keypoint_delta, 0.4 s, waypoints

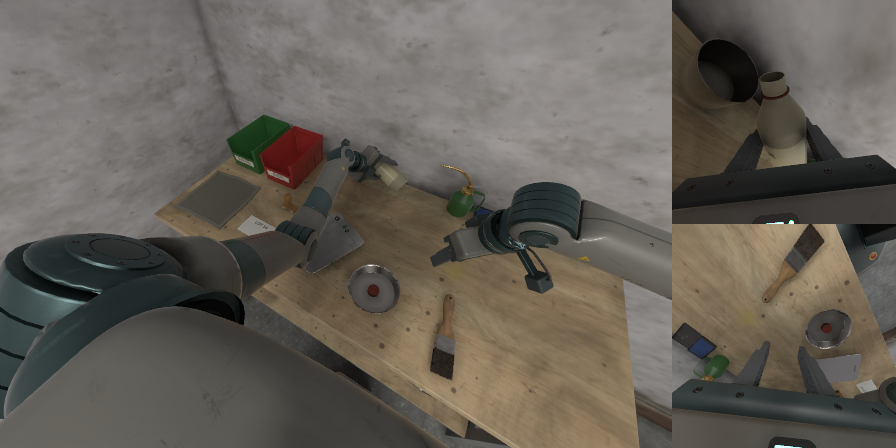R 258 503 288, -6 95 30, -98 0 -20, 52. L 201 648 765, 72 55 43, 54 -83 15, 65. Camera 724, 0 79 61, 100 0 0

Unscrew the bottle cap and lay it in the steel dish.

R504496502501500499501501499 L499500500497502500504495502
